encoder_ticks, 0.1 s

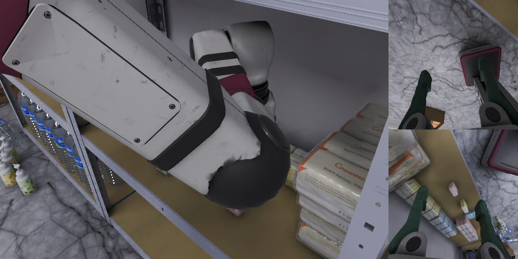R joints -7 43 107 43 -95 9, 308 -447 226, 0 0 -100, 0 100 0, 100. L joints 10 -10 104 -10 -113 1, 372 212 226, 0 0 -100, 0 -100 0, 100. Torso joints 692. Camera -157 -387 634, 80 5 -60, 2 -100 -6
1966,2542,3264,2542,962,2155,100,2160,1939,3231,1934,761,2054,100,692

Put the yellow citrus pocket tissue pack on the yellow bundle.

1966,2542,3264,2542,962,2155,100,2160,1939,3230,1934,761,2054,100,692
